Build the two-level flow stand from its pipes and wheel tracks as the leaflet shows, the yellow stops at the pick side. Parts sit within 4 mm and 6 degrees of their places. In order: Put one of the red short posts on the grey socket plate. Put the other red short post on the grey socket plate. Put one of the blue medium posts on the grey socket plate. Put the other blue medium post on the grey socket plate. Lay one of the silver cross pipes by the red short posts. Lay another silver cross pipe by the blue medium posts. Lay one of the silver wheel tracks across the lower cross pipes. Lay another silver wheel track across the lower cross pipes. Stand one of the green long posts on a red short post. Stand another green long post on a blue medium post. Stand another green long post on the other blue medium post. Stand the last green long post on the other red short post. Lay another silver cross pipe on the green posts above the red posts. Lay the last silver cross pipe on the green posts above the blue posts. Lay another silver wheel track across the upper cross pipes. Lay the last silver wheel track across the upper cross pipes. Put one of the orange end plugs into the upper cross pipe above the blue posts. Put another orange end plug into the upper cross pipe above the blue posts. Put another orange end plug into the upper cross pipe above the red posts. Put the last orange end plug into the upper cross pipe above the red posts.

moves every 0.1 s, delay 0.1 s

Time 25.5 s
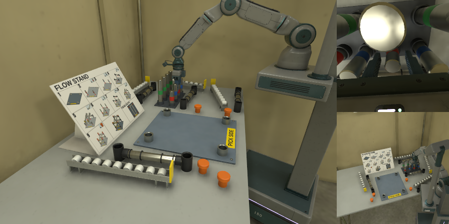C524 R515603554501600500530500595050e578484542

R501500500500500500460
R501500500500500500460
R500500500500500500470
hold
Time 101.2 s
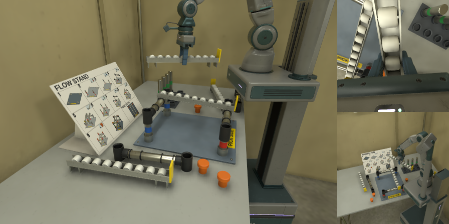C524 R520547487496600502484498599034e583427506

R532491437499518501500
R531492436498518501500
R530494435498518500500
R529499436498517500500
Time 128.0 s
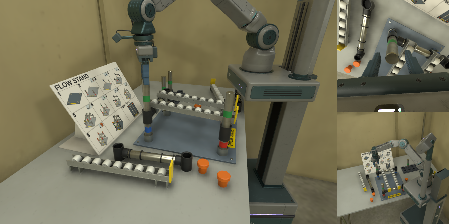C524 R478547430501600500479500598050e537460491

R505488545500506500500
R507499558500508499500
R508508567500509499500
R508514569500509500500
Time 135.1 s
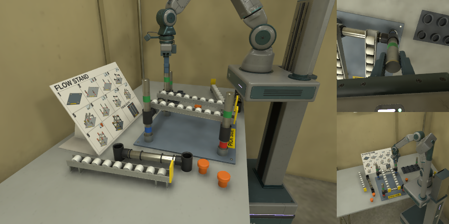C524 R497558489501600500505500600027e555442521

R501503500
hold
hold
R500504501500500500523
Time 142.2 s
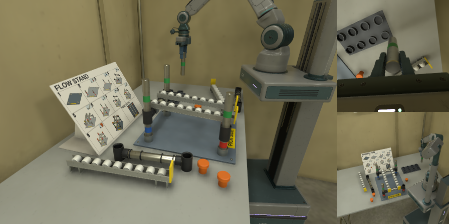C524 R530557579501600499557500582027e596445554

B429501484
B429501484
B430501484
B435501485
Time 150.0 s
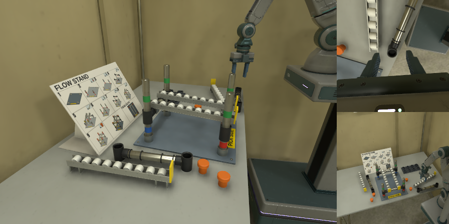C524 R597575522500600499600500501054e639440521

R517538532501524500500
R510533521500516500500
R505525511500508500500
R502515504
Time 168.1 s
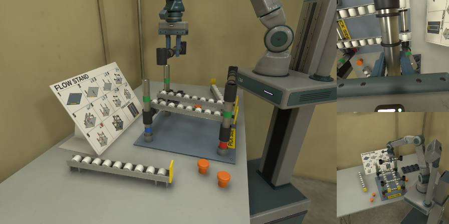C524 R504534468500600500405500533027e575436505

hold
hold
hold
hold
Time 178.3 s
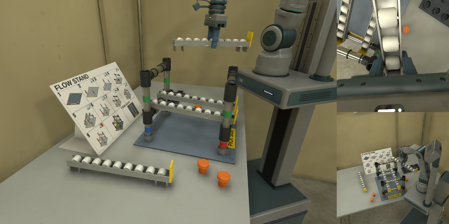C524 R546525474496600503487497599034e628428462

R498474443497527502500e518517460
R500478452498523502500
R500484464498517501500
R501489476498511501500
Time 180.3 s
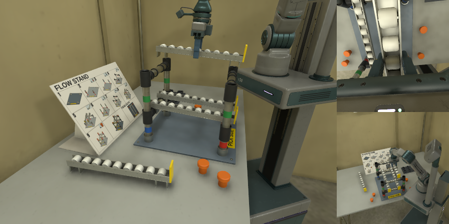C524 R528538462494600502531500595034e606437444

R500520500
R500520500
R500517500
R500512500
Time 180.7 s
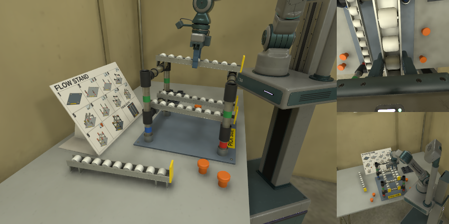C524 R528547462494600502531500595034e602440441

R500505501
hold
hold
R500503500500500500516
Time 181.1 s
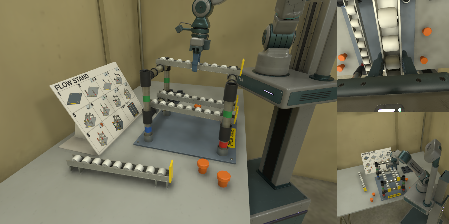C524 R527548462494600502531500595034e601440441

hold
hold
hold
R501498501
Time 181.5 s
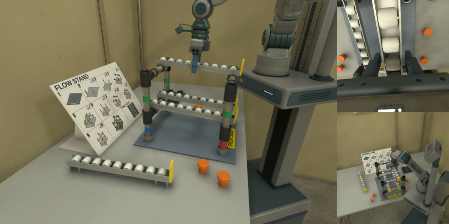C524 R527549462494600502531500595050e600440441

R500493500
R500486500
R500473500
R502464501
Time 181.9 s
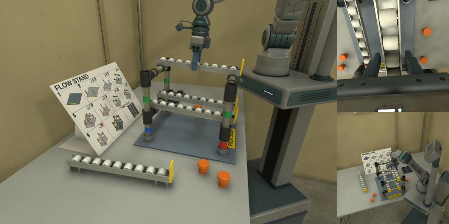C524 R527544462494600502531500595050e603438442

R509462503
R519467506
R536479512e541487518
R550490516e549492513
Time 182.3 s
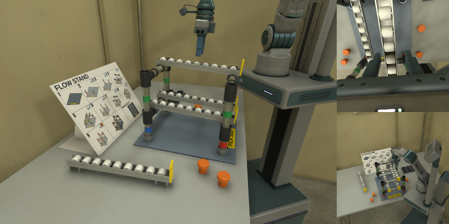C524 R535531464494600502531500595050e616433449

R554500517e550498505
R548504515e543503499
R535506511e531505496
R522504508e519504496
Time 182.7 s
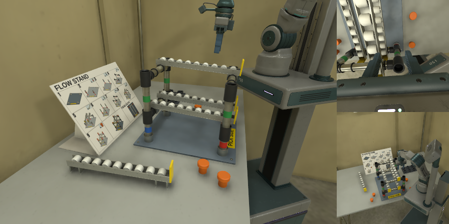C524 R553531470494600502531500595050e633433450

R510502504
hold
hold
R500500500
hold
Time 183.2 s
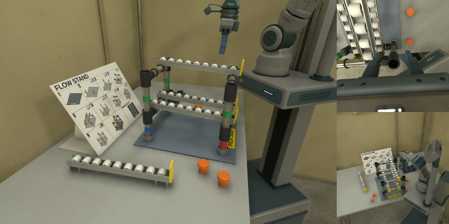C524 R556532471494600502531500595050e636434449

B499500498
B495500492
B490500481
B484500470
R501500501 B479501460
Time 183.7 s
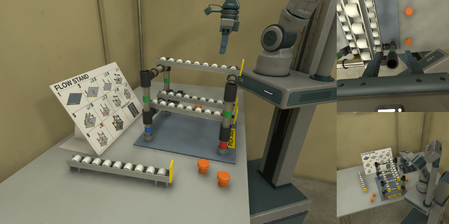C524 R558532474495600502534500594050e637434450

R500500501 B473501451
B468502442
B464502436
B461503428
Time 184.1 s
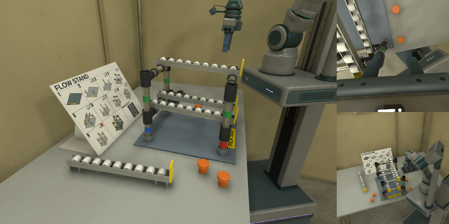C524 R566532487495600503547500588050e642434453

R500500501 B458503424
B455504418
B453504416
B451504413
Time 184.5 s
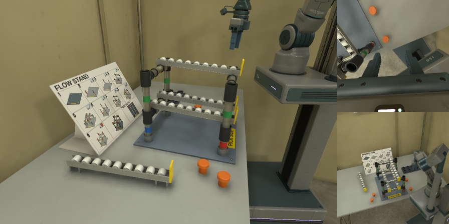C524 R583532506496600504565500576050e649433456

B451504413
B451504412
B452504413
B453504416
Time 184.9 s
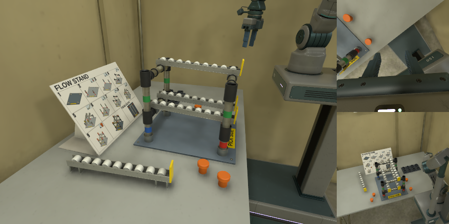C524 R607532522497600505582500558050e659433457

B455504420
B458504425
B461503432
B465503439
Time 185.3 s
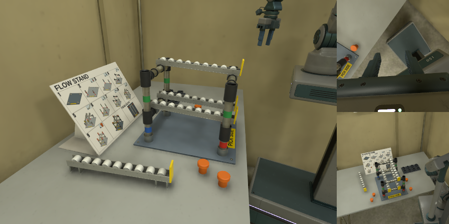C524 R631532531498600505592500538050e667433456

B470502447
B475502455
R499500500 B479501465
R499500499 B484501473
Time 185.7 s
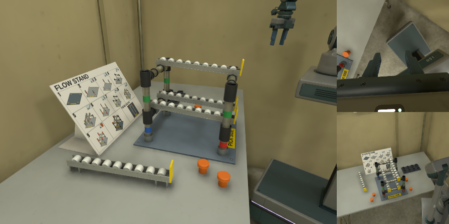C524 R648532533499600506597500524050e672433455

B490501482
hold
B500501500
B501501507
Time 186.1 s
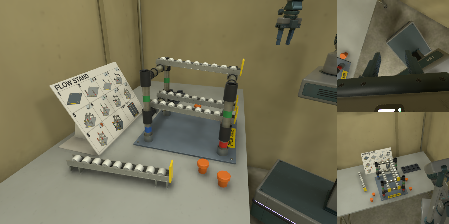C524 R652532533499600506598500521050e674434454

B500501514
B500501522
R500500499 B500501530
B500501537
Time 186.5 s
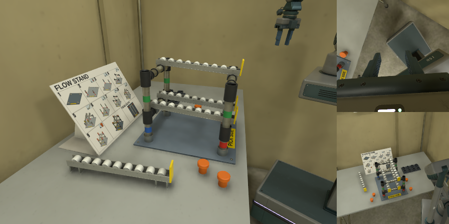C524 R650532530499600506597500525050e675434452

B500501542
R500500500 B500501549
B500501555
B499501560
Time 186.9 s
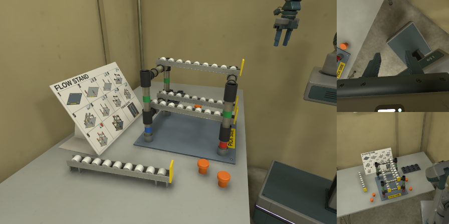C524 R643532522498600505593500537050e678434447

B499501565
B500501570
B500501575
B500501578
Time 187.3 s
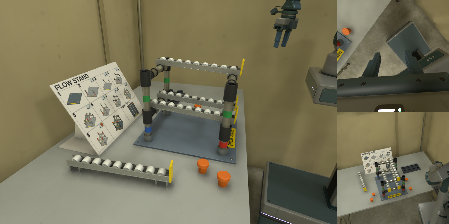C524 R636532508497600505585500553050e684434441

R500500499 B499501581
B499501586
R500500500500499500500 B499501588
B499501591
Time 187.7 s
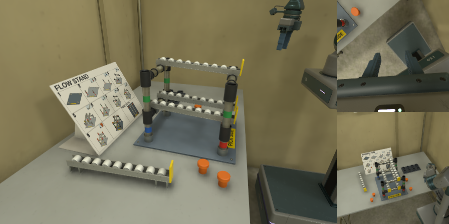C524 R631532490496600504571500571050e694434435

B499501592
R500500500 B499501593
B499501594
B499501594
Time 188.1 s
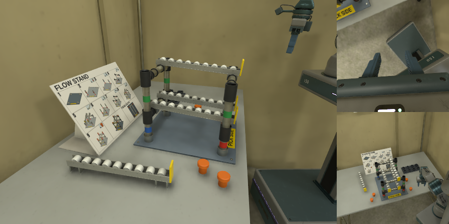C524 R630532469495600503550500587050e705434431

B499502594
B499502593
B499502591
B499502589
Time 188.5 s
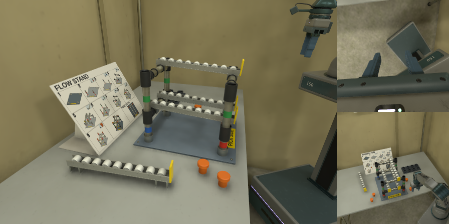C524 R634532447494600502526500597050e716434430

B499502586
B499502583
B499502579
B499502576
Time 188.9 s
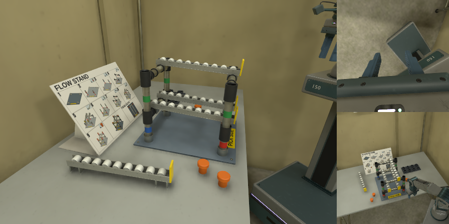C524 R643532430494600500503500600050e727434432

B499502571
B499502566
B499502560
B498502555
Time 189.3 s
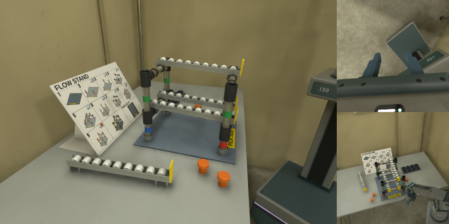C524 R654532417494600499483500599050e734434435

B498502549
B498502544
B498502538
R499500500 B498503531
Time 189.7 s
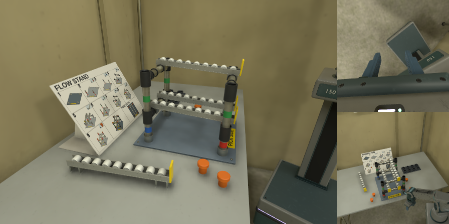C524 R662532409494600498470500595050e739434438

B498503524
R499500501500501500500 B498503518
B498503510
B500503503
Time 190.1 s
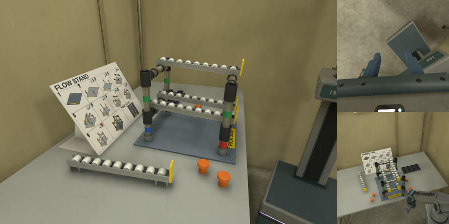C524 R666532406494600498465500594050e741434440

B506503493
B515502480
R499500499 B527502463
B538500444
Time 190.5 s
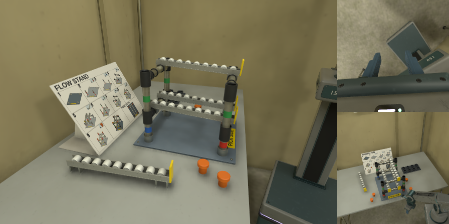C524 R664532404494600498465500594050e738434435

R498500499 B547499430
B555497418
R498500500 B562495412
B568493406
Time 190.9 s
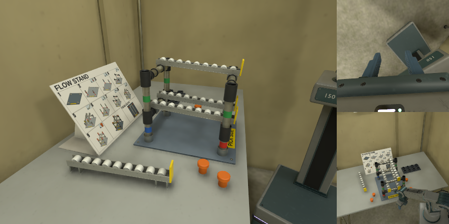C524 R642532397494600499480500598050e717434415

R498501500 B572492404
B575492405
R500500501 B575491407
B573491411
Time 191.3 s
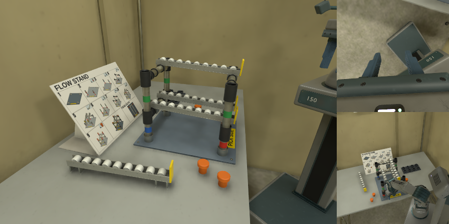C524 R606532394494600500504500600050e683433393

B570492417
B565493427
B558494436
B550494446
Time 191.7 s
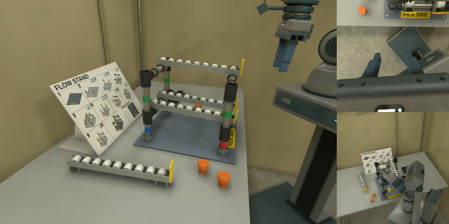C524 R573532399495600502526500596050e649433381

B541496459
B531496471
B520497484
R502499499
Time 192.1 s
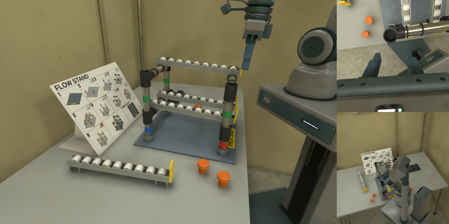C524 R554532405495600502538500592050e631433378

hold
hold
hold
hold
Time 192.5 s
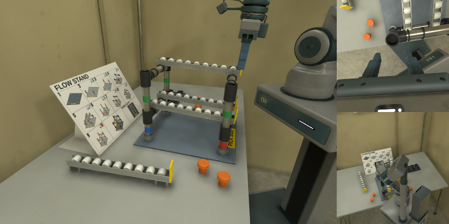C524 R554532404495600502538500593050e632434378

hold
hold
hold
hold
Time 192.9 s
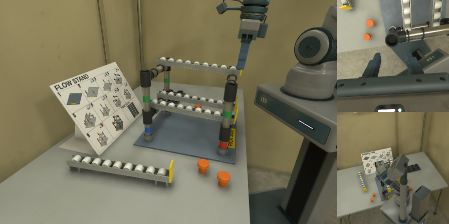C524 R554532405495600502538500592050e631434378

hold
hold
B500500500
R498498499
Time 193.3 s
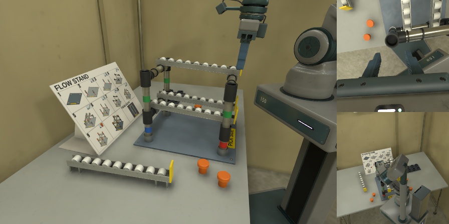C524 R554532405495600502538500592050e631434378

R495496498498499501500e501496507
R492492496497498502500e501493514
R490489495496498503500e501491520
R486487492495498504500e500490524
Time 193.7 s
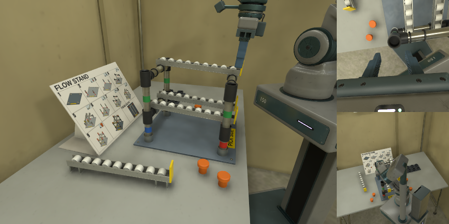C524 R551530404493600500537503593050e631431382

R482485491494497504500e498488529
R479483491493497504500e494487534
R477482491492497504500e491487538
R474483491492497504500e486488541
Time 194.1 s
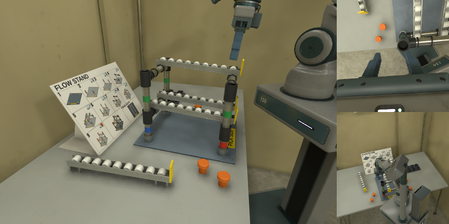C524 R544523400487599491533513594050e630427395

R471484491491497503500e481490543
R468487492491498503500e474492543
R466492492491499502500e468495542
R464497492492499501500
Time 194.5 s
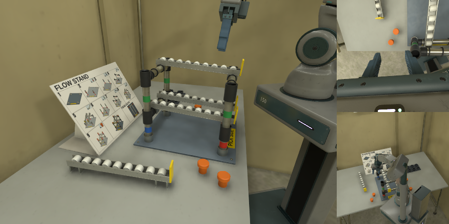C524 R532517397484596479529525592050e620423413

R462504491492499499500
R459512491494500498500e448506530
R459521490495500497500e444511523
R460529487497500496500e441515513
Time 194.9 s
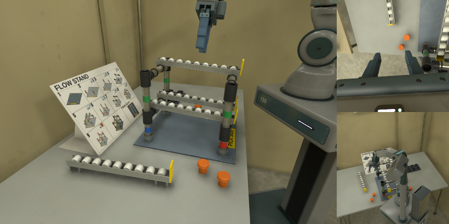C524 R517520394486594470529533590050e600425425

R462536486499500496500e441519506
R465543485501500496500e441523497
R468549484503500496500e443526490
R471553483505500496500e446529482
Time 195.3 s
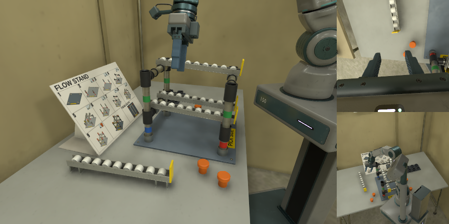C524 R502535388492595469531532590050e576434425

R475556483507500496500e450531476
R480557483508499497500e456533471
R484556484509498498500e462533468
R487553485509497499500e468533466
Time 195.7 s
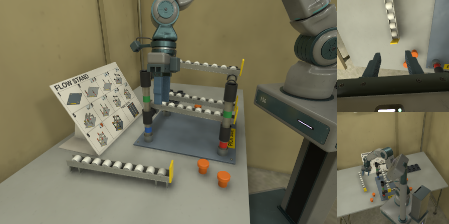C524 R492558381498597478531522593050e557447415

R490549487509497499500e474532466
R493545488509497500500e480530467
R495540490509497500500e484527469
R496534491508497501500e488524472
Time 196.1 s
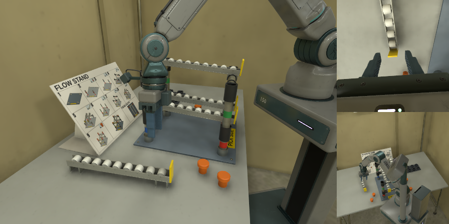C524 R489578376501600490527509596050e548460402

R497528493506497501500e492520477
R498522495505498501500
R499516496504498501500
R499509498
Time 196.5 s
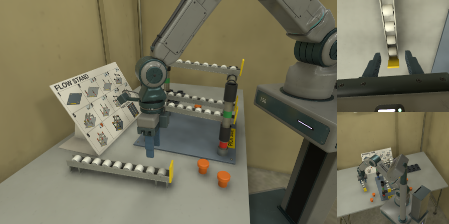C524 R487589374500600499524501597050e545467394

R500504499
hold
hold
R494501502
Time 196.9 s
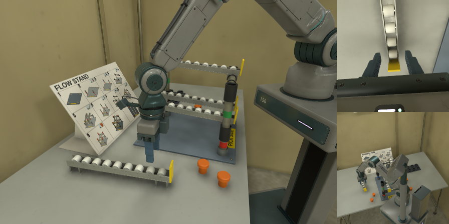C524 R487590373500600500523500597050e545468393

R485502504
R469505507
R456509509500500499500
R446514511
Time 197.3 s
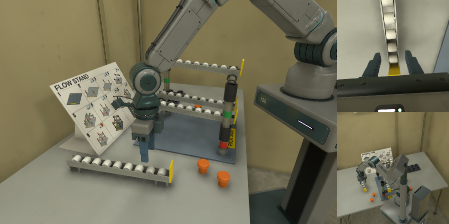C524 R479591375500600500523500597050e540475395

R444518512
R455523510
R470527507
R486533502
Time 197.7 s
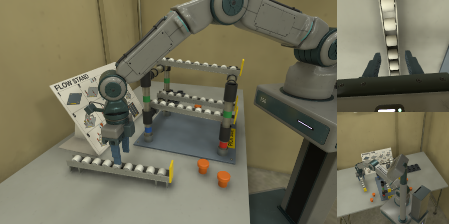C524 R460599379502600500523500597050e531496398

R495535500
R500530500500499500500
R500520500500499500460
R499509500500500501460
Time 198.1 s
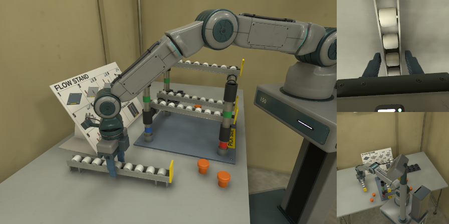C524 R457612380502600500522500597050e529507398

R500503500500500501460
R500500500500500500490
R500500500500500500490
R500500500500500500490
hold
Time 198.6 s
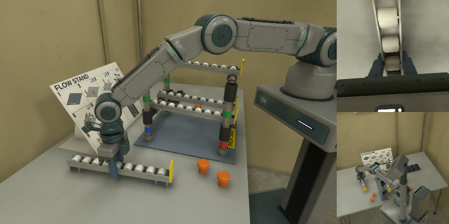C524 R457613380501600500522500597034e529507398

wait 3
R500493500
R500483500
R500465500
R501449501
R504435503
